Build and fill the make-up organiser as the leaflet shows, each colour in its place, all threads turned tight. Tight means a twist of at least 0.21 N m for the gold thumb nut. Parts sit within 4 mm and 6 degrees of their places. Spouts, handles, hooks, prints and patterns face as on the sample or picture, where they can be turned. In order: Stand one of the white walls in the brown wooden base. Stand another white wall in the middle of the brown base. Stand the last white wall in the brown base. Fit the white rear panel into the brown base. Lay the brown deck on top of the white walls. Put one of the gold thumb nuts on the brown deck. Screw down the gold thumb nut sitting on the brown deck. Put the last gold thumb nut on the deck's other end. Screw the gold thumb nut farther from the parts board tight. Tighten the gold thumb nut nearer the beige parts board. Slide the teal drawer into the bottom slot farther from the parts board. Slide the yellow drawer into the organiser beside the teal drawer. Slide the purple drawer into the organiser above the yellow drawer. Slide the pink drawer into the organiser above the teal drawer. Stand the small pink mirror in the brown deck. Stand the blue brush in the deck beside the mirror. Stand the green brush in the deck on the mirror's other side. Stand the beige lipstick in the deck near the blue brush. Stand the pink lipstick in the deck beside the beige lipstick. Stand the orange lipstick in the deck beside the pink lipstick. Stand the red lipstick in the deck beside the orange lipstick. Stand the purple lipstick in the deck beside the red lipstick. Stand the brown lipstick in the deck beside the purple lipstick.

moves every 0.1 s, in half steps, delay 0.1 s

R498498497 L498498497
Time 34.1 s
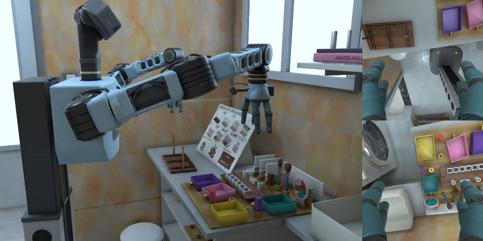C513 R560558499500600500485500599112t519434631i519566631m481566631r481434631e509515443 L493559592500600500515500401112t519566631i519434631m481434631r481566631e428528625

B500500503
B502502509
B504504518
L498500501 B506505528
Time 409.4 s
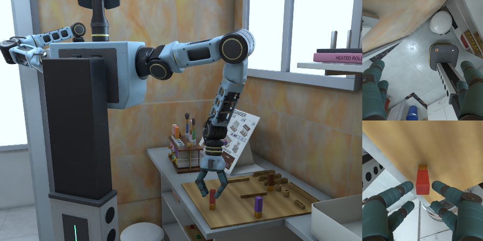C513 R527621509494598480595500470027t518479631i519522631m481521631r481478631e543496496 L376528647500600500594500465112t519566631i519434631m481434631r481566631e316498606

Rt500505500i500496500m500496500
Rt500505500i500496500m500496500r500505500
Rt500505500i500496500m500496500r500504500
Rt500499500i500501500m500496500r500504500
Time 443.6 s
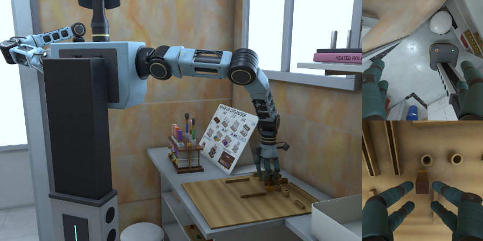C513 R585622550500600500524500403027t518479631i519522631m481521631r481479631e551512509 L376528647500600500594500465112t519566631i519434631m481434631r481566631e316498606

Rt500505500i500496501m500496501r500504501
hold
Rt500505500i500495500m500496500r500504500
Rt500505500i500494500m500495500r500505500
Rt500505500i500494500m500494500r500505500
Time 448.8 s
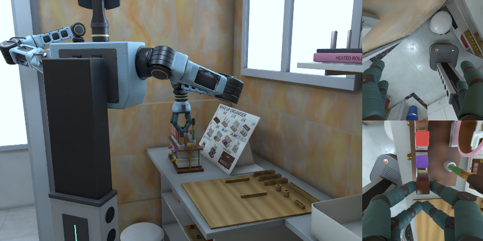C513 R501588610502600501597498523014t518485631i519516631m481505630r481494630e546536549 L376528647500600500594500465112t519566631i519434631m481434631r481566631e316498606

R499512498
R499512498
R499512498
R501512497
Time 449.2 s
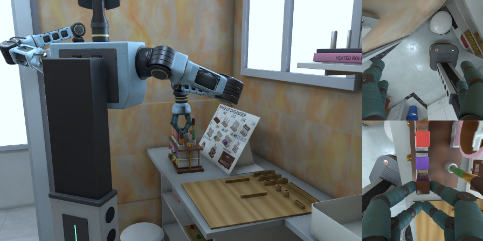C513 R501590611502600502597498523014t518485631i519516631m481505630r481494630e546536548 L376528647500600500594500465112t519566631i519434631m481434631r481566631e316498606

R501512497
R501512497
R501512497
R501512497
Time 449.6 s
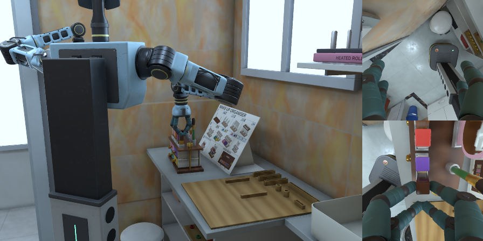C513 R501592611502600502597498523014t518485631i519516631m481505630r481494630e545537548 L376528647500600500594500465112t519566631i519434631m481434631r481566631e316498606

R499512498
R499512498
hold
hold
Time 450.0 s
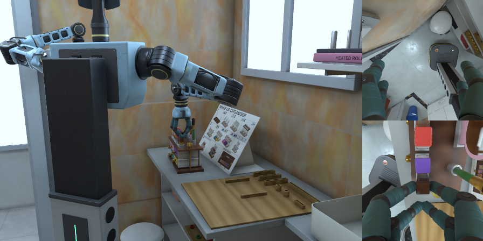C513 R501595611502600502597498523014t518485631i519516631m481505630r481494630e545538548 L376528647500600500594500465112t519566631i519434631m481434631r481566631e316498606

hold
Rt500505498i500493498m500494497r500506497
Rt500501500i500499500m500499500r500501500
Rt500498500i500502500m500502500r500498500
Rt500496500i500504500m500504500r500496500
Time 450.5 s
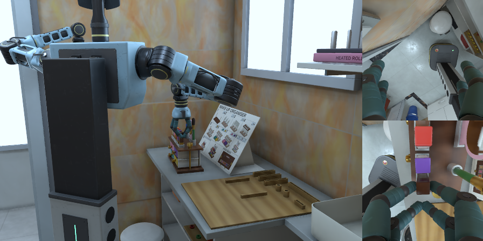C513 R501595611502600502597498523015t518485631i519516631m481506630r481493630e545538548 L376528647500600500594500465112t519566631i519434631m481434631r481566631e316498606

Rt500492500i500507500m500512500r500488500
Rt500492500i500507499m500513500r500488500
Rt500497500i500502499m500511500
Ri500499500r500494500
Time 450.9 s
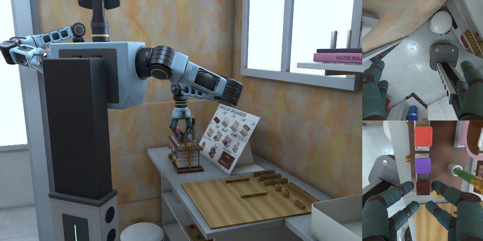C513 R501595611502600502597498523028t518478631i519522631m481515631r481484631e545538548 L376528647500600500594500465112t519566631i519434631m481434631r481566631e316498606

R501494497m500503500
R501486497
R501474497
R501464497
